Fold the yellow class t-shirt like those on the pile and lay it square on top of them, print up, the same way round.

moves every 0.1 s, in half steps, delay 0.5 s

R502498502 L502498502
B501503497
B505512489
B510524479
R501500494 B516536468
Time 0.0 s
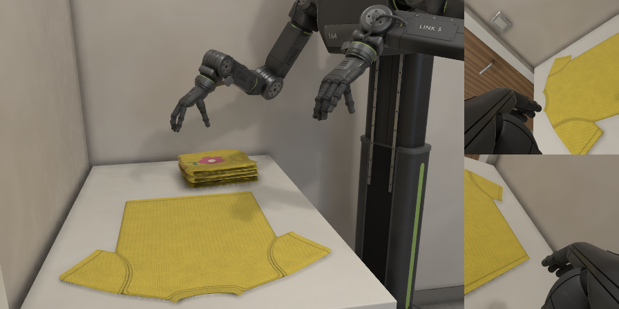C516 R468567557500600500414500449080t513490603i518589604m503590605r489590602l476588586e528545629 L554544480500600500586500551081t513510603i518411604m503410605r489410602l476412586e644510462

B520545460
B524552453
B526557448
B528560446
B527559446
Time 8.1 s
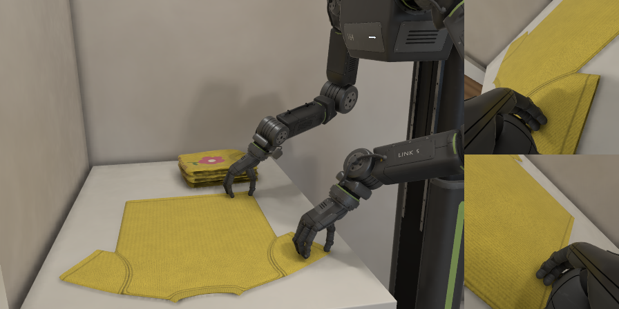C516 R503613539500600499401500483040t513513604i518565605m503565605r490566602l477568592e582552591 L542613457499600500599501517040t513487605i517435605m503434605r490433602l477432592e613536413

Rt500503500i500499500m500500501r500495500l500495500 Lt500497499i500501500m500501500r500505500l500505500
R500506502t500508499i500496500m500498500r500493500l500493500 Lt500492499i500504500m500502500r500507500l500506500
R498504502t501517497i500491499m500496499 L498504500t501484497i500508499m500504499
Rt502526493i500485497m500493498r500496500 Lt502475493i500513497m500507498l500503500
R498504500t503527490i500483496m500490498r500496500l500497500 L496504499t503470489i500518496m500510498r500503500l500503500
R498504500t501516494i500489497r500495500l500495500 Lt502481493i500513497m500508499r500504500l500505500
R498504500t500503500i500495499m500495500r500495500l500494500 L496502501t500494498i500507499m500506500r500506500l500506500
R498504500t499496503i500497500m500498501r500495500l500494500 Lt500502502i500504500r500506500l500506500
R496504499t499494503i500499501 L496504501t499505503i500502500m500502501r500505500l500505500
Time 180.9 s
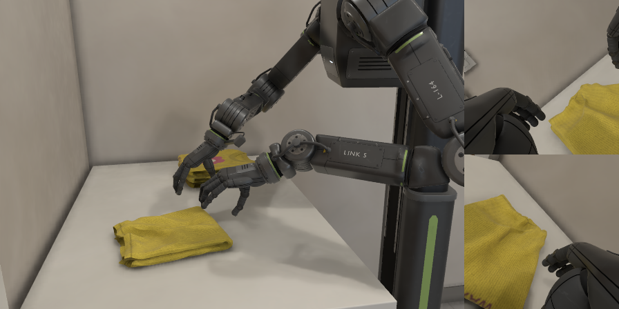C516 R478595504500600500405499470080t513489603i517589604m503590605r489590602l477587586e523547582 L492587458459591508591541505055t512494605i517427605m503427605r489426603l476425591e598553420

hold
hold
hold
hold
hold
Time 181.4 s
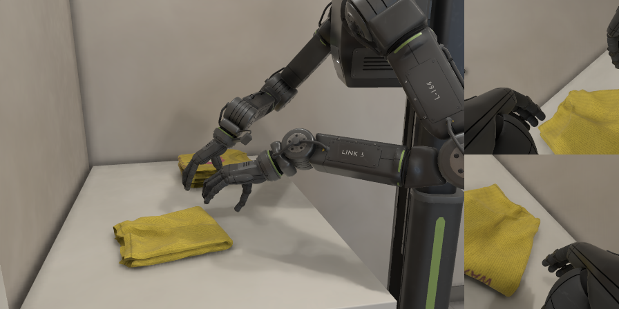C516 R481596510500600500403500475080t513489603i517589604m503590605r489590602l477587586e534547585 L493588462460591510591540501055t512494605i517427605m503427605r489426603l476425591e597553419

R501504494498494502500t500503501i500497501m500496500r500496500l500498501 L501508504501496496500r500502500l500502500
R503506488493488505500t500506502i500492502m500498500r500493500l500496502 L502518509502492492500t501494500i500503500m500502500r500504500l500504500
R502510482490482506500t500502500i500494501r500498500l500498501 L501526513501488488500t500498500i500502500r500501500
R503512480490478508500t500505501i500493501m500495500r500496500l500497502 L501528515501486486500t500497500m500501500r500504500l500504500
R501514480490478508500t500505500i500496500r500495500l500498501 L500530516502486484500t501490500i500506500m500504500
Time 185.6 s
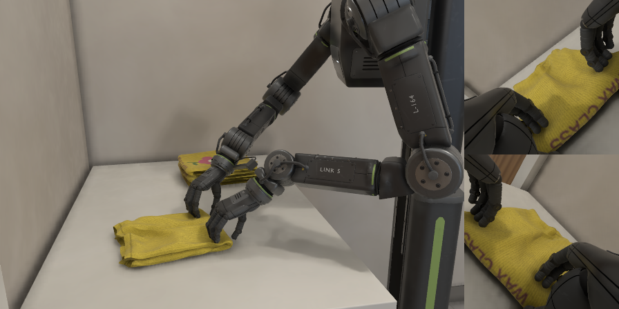C516 R480610499492598482418483445031t513517604i518561605m503561606r489562602l477563592e537550583 L493610469481598506596517523031t513483604i517439605m503439605r490438603l476436591e591563436

R500506498
Rm500500499
R500504500 L500500500
hold
R502502500m500501500
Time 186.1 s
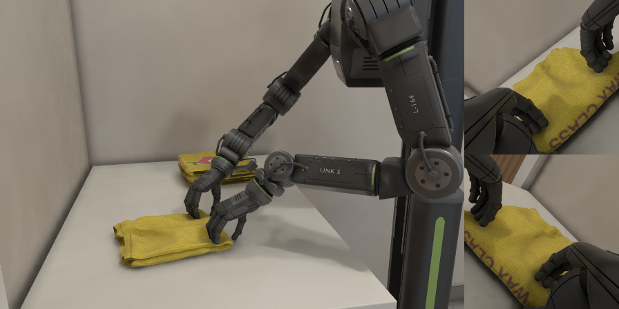C516 R480612498492598481418483445031t513517604i518561605m503561606r489562602l477563592e537551583 L493611469481598506596517523031t513483604i517439605m503439605r490438603l476436591e591563436

hold
hold
Rm500501501r500501500
hold
hold
hold
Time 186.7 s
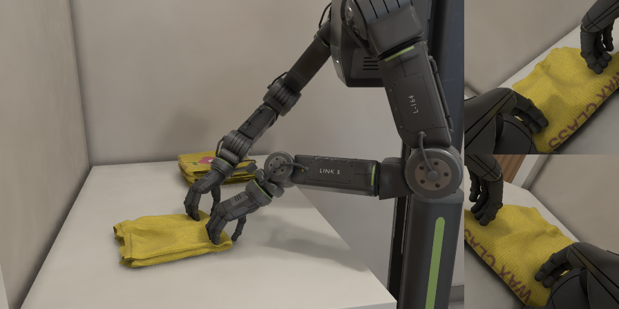C516 R480612498492598481418483445031t513518604i518561605m503561605r489562602l477563592e537551582 L493611469481598506596517523031t513483604i517439605m503439605r490438603l476436591e591563436

Ri500501500
L502500500
R502502500 L502504500
R502502502 L502506500
R502504502 L502508498
R502504502r500497500l500498500 L500508498t500499500r500503500l500503500
R502504502500500502500t500506500i500497500m500498500r500494500l500495500 L500508498500500502500t500494500i500503500m500501500r500506500l500507500
R500504502499500504500t500503500m500497500r500497500l500497500 L498506498499500504500t500497500m500503500r500503500l501503500
R500504500497502505500t500505499m500498499r500495500l500496500 L498504498499500506500t500494499i500503500m500502500r500505500l501505500e501500496
R498504500496502507500t501514496i500492498m500495499r500495500l500496500 L498502498497500505500t500501500i500501500m500500501r500502500l500501500e498500491
R498504500496502507500t502523492i499487497m500493498 L500502498496500507500t500498500i500501500l500502500e499500494
R498502500496500507500t502522492i499487497 L498502498496500507500t501490498i500506499m500502500r500503499l500503500
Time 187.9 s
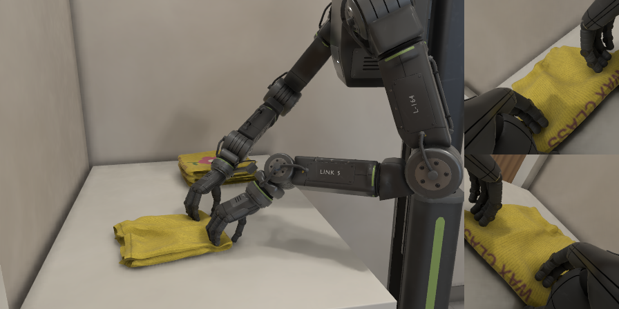C516 R480613499492598481418483445032t513518604i518562605m504562605r489562602l477563592e537551582 L493612469481598506596517523031t513483604i517439605m503439605r490438603l476436591e591563437

R498502500498500508500t501515494i499490497m500494499r500497500l500498500 L498504498498500508500t502479494i500511497m500505499
R500502500498500508500t501512495i500490497m500494499r500496500l500497500 L498502500498500508500t502475491i500514496m500507498r500504500l500503500
R498502500498500508500i500489497 L498502500496500507500i500512496m500507498r500503500l500503500e502498500
R498502500496500507500t501512495i500488497m500494499r500496500l500497500 L498502498497500505500i499511497r500503500l500503500e499498496
R498504500496500507500t501513495r500496500 L498504498497500505500t501486494m500506499r500503500e499498496
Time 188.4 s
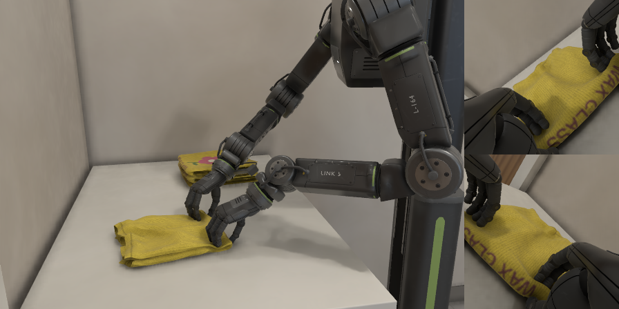C516 R479613498487597479419478446008t514534601i517554604m504556604r489556602l477556592e539553582 L492613468477597505595522523023t513478604i517442605m504442605r490444603l477442591e591563436

R498504500497500505500i500487496m500494498l500498500 L498504498496500507500i499512496r500503500l500502500e502500500
R496504499497500505500t501514494m500493498r500497499l500498500 L498504498496500507500t501485493i500513496m500507498r500503500l500502500
R496504499496500507500t501515494i499486496r500496499l500498500 L498504498496500507500r500503500l500502500
R496504499496502507500i499486495l500498500 L498504498496500507500t501484493i500514496e502500502
R498504500498502508500t500515493i499485495m501493498 L498504498m500507498r500503499l500502500e498500498
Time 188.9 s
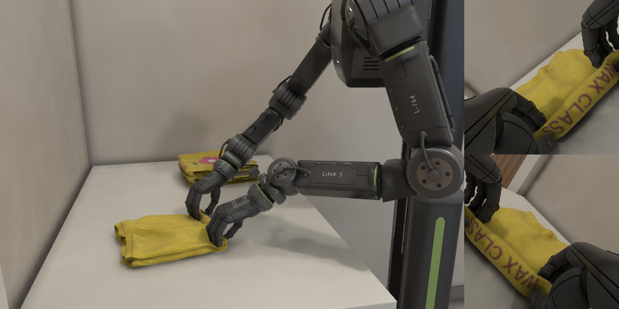C516 R479613498483596478420473446004t515536600i517554605m503553604r489553603l477553592e541554582 L492612468472596503594527522005t515464601i518447604m504445604r490447602l477447591e591563436

R498504500t500516493r500497500l500498500 L498504498499500504500t500483492i499514495e497500495
R498504500500500502500t500515493 Lr500503499l500502500e497500495
Rm500493497 Lt500484493r500503500
Rt500516492i500484494m500492497r500497499 Lt500483492i500515495m501507498
Lt501482491
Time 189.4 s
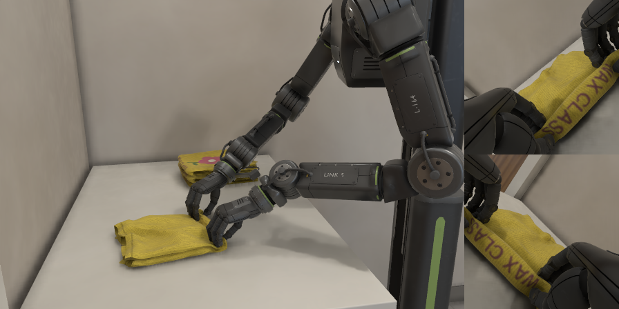C516 R478613498478594475422468447003t515537601i517554605m503552605r489549602l476550592e544556581 L491613468467594500592532521004t515464602i518448605m503447604r489450603l477450591e592562436

Ll500501500
Lt500481491i499516494m500507497r500503499
Rl500499500
hold
Lm500508497
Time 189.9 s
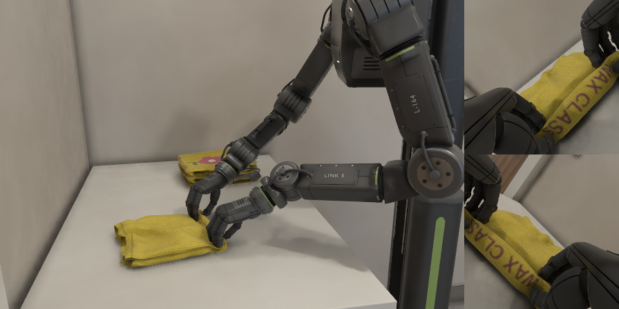C516 R478612498477594475422466447003t515537601i518554606m503551605r489548603l476548592e545556581 L491613468466594500592534521004t515465602i518448605m503448605r489452603l477452591e591562436

Ll500501500
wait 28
Le489500483
L500504500e479498466
R498500502 L498498498500498498500e471496456
R494486499503502495500 L495486497501498494500t500480490e471496458
R488474497504502491500 L491472494504500491500
R487462495505500489500t500517492i499484494 L489462493505500489500
R485456494505500489500 L487456495505500489500
R487454495507500489500 L489454495505500489500
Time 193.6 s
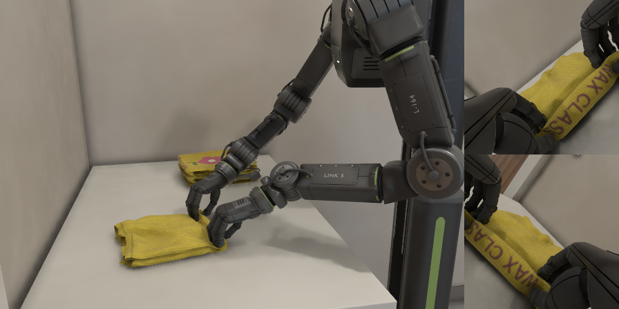C516 R478612498477594474422466447003t516537601i518554606m503551605r489548603l476547592e545556581 L491612468465594500592534521003t516465602i519449606m503449605r489453603l476454591e590562434

R487452495507500489500 L489452493505500489500i498517494
R487452495505500489500 L487452493505500489500
R485450494505500487500i498483494 L485450493505500487500r500502500
R485442493507502485500 L483444492507500485500m501507497l500501500
R483434492508502483500e448452496 L483434492508502483500t501479490i500517493
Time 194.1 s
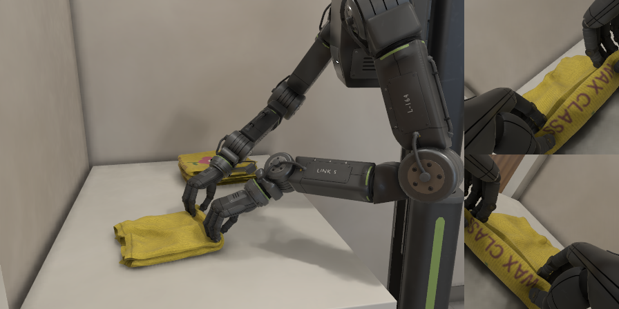C516 R476608497481595477421471446002t516537602i518553605m503551605r489547602l476547592e539553582 L489608467470596502593528522003t516465602i519449606m503450605r489454602l476454591e585562427

R483428492508502483500m501492497r501498500e446450494 L483430492508502483500m501507497
R483426492508502483500t501518491l501499500e448448492 L483426492508504483500
R481426492508504483500e452450487 L481426492508504483500
R481428492510504484500 L479424501512506484500m500508497e412474447
R483432492509504486500 L481428504510506484500e358412375
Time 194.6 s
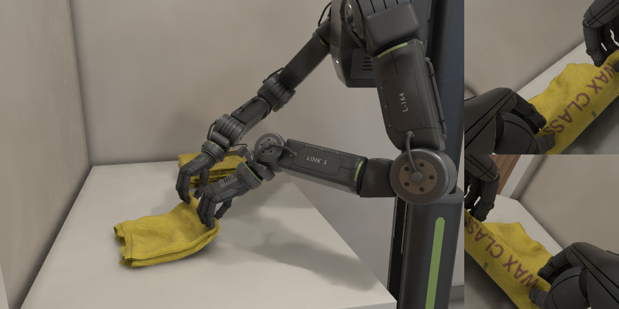C516 R472598496490598481418481446002t515537602i517553606m503550605r489547602l476547592e530545582 L486597465479598506595519523003t515465603i517449606m503450605r489456602l476454591e578561423

R485436493507502485500 L484434498507506485500e324352338
R487436493507502485500 L489440483506502483500t500478489i498517493e341334353
R491434496507502485500 L495440476506498483500e381348395
R495428497507502487500 L497434479506498483500e415374431
R497424497505502487500 L497428487507500485500e437394455
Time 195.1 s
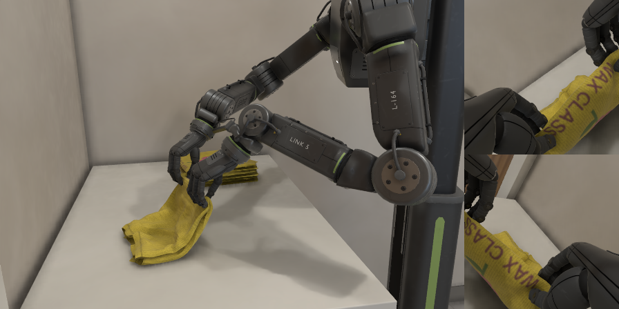C516 R469585494500599486416492447002t515536602i517553606m504550605r490546603l477546592e522537581 L483585464489599511597508522003t516465603i519449606m504450605r489456602l476455591e569560419

R494424499505504487500 L495426493507502485500e450410466
R492426498505504487500e471448483 L493426494507502485500r501501500e459422474
R493426496507504487500e467436484 L493426496507502485500e466428480
R495426497507502487500e466424486 L493424496507502487500e471432483
R496428507507502487500e470420495 L497428505509504488500e472438489
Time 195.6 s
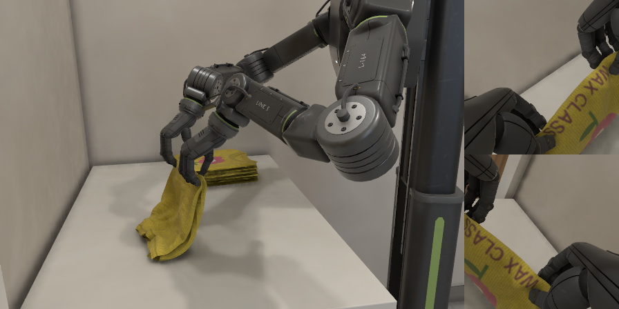C516 R467573493509599491415503448002t515536602i516552606m504550605r490546603l477546592e516529578 L480573463499599517598498520002t515465603i517449606m503451605r489456602l476455591e542535395

R500434518507502489500r500498499e478420507 L500434516509504490500e466438496
R502438529507504489500t501519490e484422517 L502438529507504489500e458442503
R504440536506504491500e489424522 L503440533507504489500e457440507
R504440538506504491500r500499500e493424523 L502440535507504489500e459444509
R506442538507502489500e495424521 L502440535507506489500e460444513
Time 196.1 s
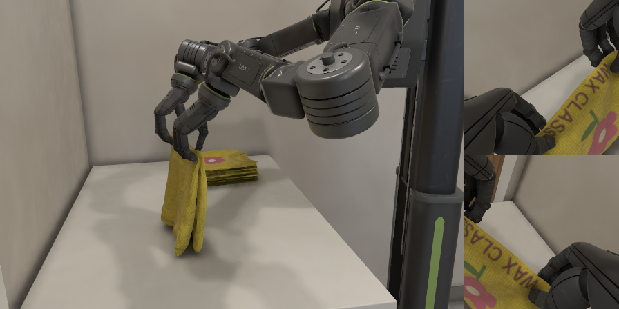C516 R465559492517598495414513450002t515536602i516552605m504550605r490546603l477546592e510519575 L479559462508597521598488518002t515465603i517449606m503451605r490457602l476455591e534519390

R506442536507502489500e497424520 L504442536507506489500e464450512
R506442536507502489500e500426518 L505442534507504489500e466452515
R505452530e501442513 L504454528e472462514
R504470519503502495500e502464509 L504470519503502495500e481474510
Ri500484494
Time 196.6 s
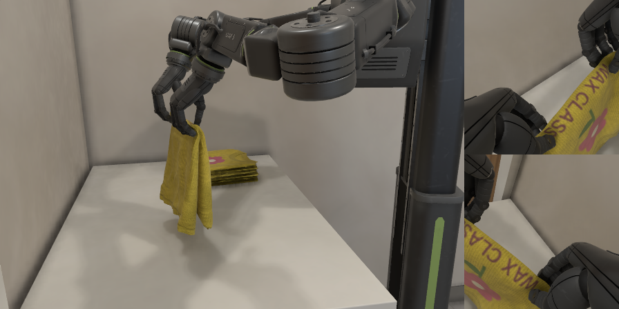C516 R465546498525597499414521453002t515536602i516552605m504550605r490545603l477546592e506501579 L479546467517595526597479514002t515465603i516449606m503451605r490457602l476455591e525506390

R503494505
hold
Rt501520490
Ll500501500
hold
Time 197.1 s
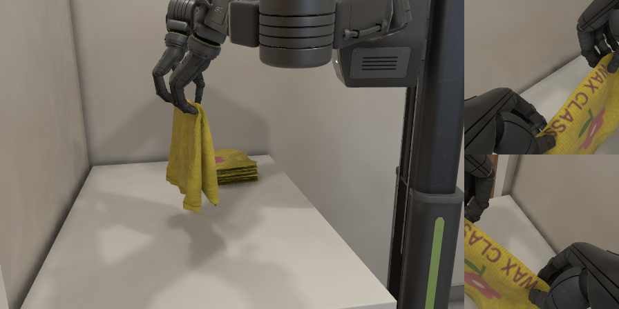C516 R466537503530596502415527455002t515536602i516552605m504550605r490545603l477546592e506491581 L479537472522593529596473511002t515465603i516449606m503451605r490457602l476455591e521499392

Rm500492496
R503500505l500499500 L503498503
hold
Rm500492497
R503498503
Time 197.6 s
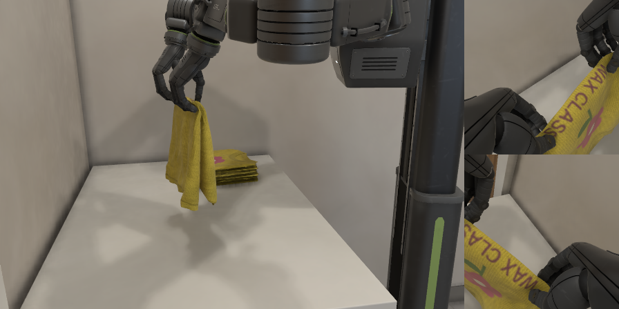C516 R466537503530595502415528455002t515536602i516552605m504550605r490545603l477546592e506490581 L479537473523593529596473511002t515465603i516450606m503451605r490457602l476455591e521498392

L502498502
Ri501483494
Rr500498499
hold
hold
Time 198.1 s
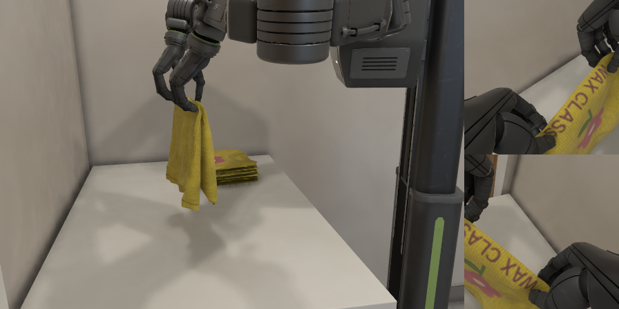C516 R466537504530595502415528455002t515535603i516552605m503549605r490545603l477545592e507490582 L479537473523593529596473511002t515465603i516450606m503451605r490457602l476456591e521498393

Rt500521490 L503498503
hold
hold
hold
Rt500522489m500492496
hold
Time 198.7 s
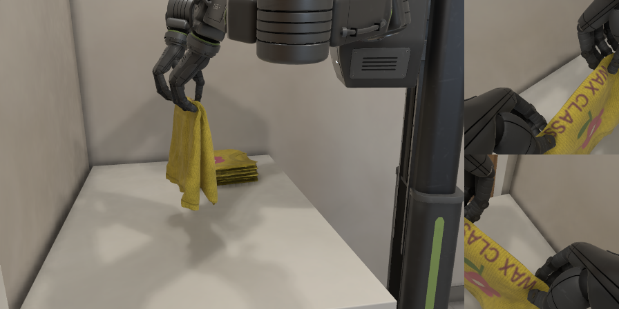C516 R466537504530595502415528455002t516535603i519551606m503549606r489545602l477545592e507490582 L479537473523593529596473511002t515465603i516450606m503451605r490457602l476456591e521499393

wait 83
R507498514e505488513 L505498513
R510498527e508478520 L510498527502502500500
R514496538e513478534 L514498538e476492517
R514498546498502500500e514488536 L516498545502502500500e470482524
R520496556 L520496556502502500500e463472528
R526498567 L524498567502502500500e452462540
R530498577500502498500 L528498576502502500500e447458551
R531498581 L529498579502502500500e445452559
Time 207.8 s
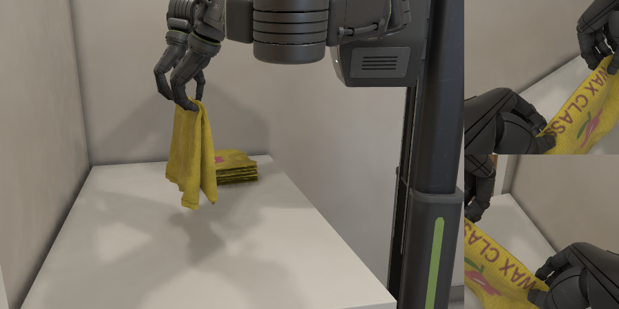C516 R467537506530595502415528455002t516535603i519551606m503549605r489544602l477545592e508488585 L480537476523593530596473510002t515465603i516450606m503451605r490457602l476456591e519499394

R532498583502504498500 L531498581e446444568
R532500583 L531498581502502500500e447444568
R532500583 L531498581e450438577
R533498581500504498500 L531498579502502498500e456434584
R533500581 L531500579e461430590
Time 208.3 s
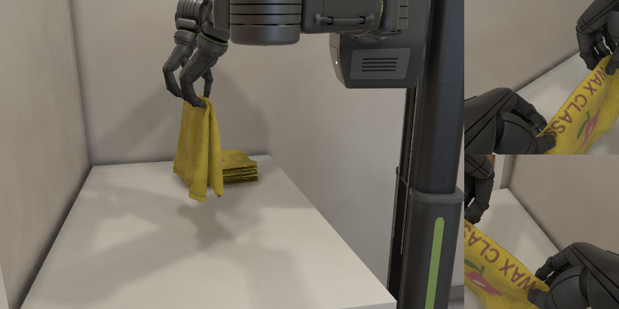C516 R471537517530595501415528456002t516535603i519551606m503549605r489544602l477545592e511487593 L483537487523592530596473509002t515465603i516450606m503451605r490457602l476456591e512494400

R533498581 L531500579502504498500e468428593
R533498579502502500500 L531498579e472434594
R533498579502502500500 L530498577502504500500e475454591
R534500577502504500500 L530498577e477466589
R532500577 L530500575e483464591
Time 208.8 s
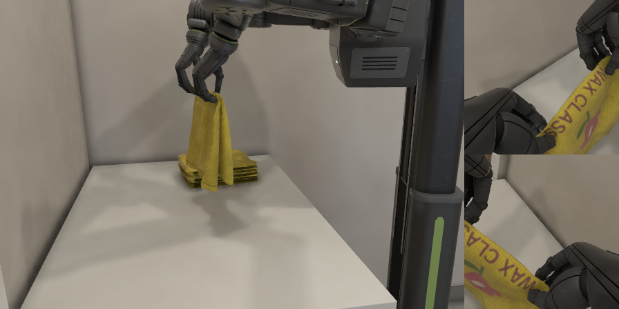C516 R477537535531595501414529458002t516535603i519551606m503549605r489544602l477545592e522487609 L489537504524592531596472507002t515465603i516450606m503451605r490457602l476456591e500480416

R532500577 L530500577502504500500e487470591
R532498577502502500500 L532500577e490478590
R532498577502504500500 L532500575502504500500
R532498575 L532500575
R532500575 L530498575502502500500
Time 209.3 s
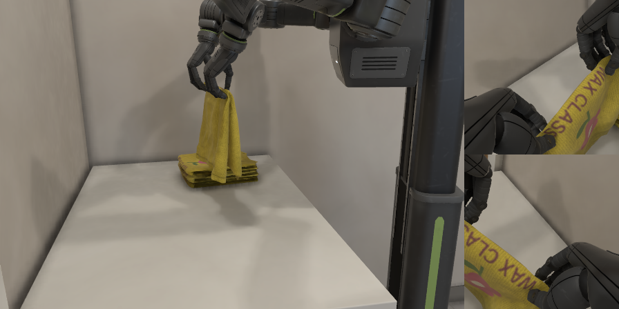C516 R483537550531595501413528460002t516535603i519551606m503549605r489544602l477545592e534488620 L495537519525592531596472505002t515465603i516450606m503451605r490457602l476456591e495470434

R532500575502502498500 L530498575502502500500
R532500575 L530500575502504500500
R532500575502504500500 L532500575
R532500575502504500500 L530500575504504501500e507504576
R532500575 L531500573e510504574
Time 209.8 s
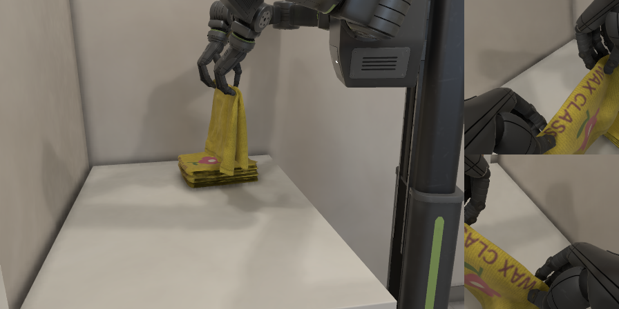C516 R489537565530595500412528462002t516535603i519551606m503549605r489544602l477545592e548489628 L500537534525592531596472503002t515465603i516450606m503451605r490457602l476456591e494467451

R533500571502502500500 L531500571e508520572
R534500567502502500500 L533502569502502500500e505538569
R534502565 L534502565e504550564
R534502565502502500500 L532504565502504500500e508544563
R536504566502504500500 L533504563
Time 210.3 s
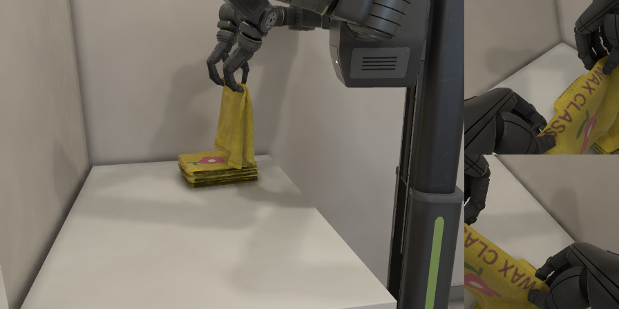C516 R494537579530595501411529464002t516535603i519551606m503549605r489544602l477545592e559490632 L505537548526591531596473501002t515465603i516450606m503451605r490457602l476456591e494468464

R536504566 L534504565
R536504566 L535504563502502500500
R534502565502502498500 L535504563
R534502565 L535504563502502500500
R533504563502502498500 L533502563
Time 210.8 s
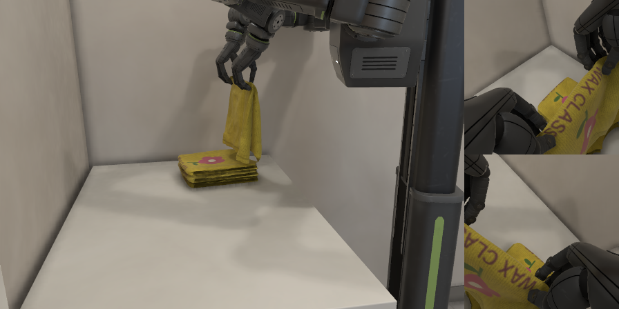C516 R500538592530595501411528465002t515535603i519551606m503549605r489544602l477545592e572491635 L511538561526591532596473499002t516465603i516450606m503451605r490457602l476456591e495474477

R527506553 L527504553502502500500
R521508544500502500500 L521508544
R514510536 L514510536
R511510531 L510510529e516526530
R507506522 L506506520e512520521
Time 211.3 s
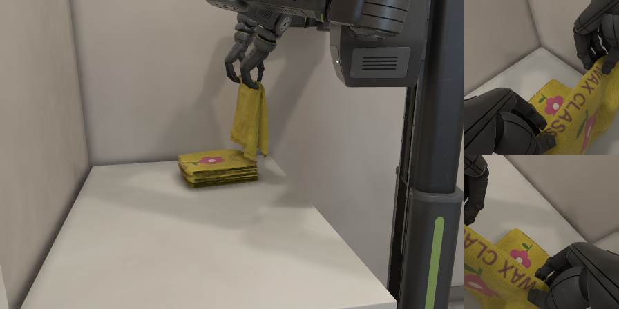C516 R507539607530595501410529467002t515535603i519551606m503549605r489544602l477545592e586492635 L518539576526591532596473497002t516465603i516450606m503451605r490457602l476456591e501478492

L504504511500500500500
R503500503
hold
L503498497
hold
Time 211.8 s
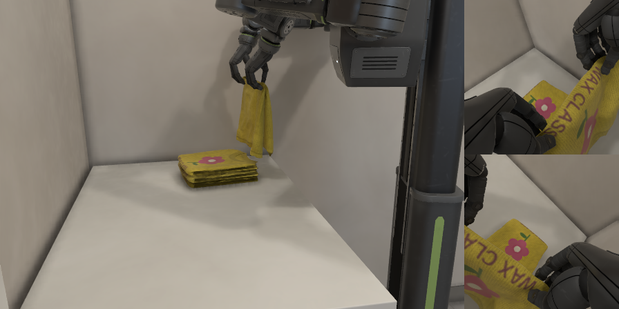C516 R510541615530595500410529468002t515535603i519551606m503549605r489544602l477545592e590492635 L520541583527591532596473497002t516465603i516450606m503451605r490457602l476456591e505482498

hold
hold
R501498496 L501498494
R500498492
hold
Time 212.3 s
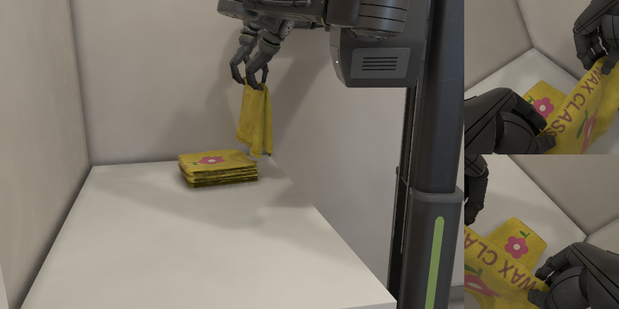C516 R510541615530595501410529468002t515535603i519551606m503549605r489544602l477545592e590492635 L520541584527591531596473497002t516465603i516450606m503451605r490457602l476456591e505482499

L501498494
hold
hold
hold
hold
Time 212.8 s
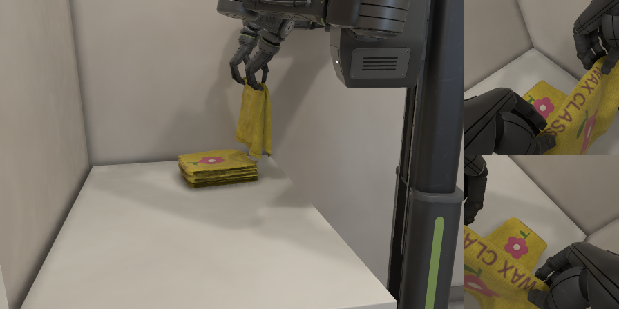C516 R510541615530595501410529468002t515535603i519551606m503549605r489544602l477545592e590492635 L520541584527591531596473497002t516465603i516450606m503451605r490457602l476456591e505482499

hold
R501506496 L499506496
R498514498 L497514495
R497522497502500500500 L495522495
R493524496 L493524494500502500500
R483524492 L483526492e490528490
R472524487 L472526487502502498500e484538482
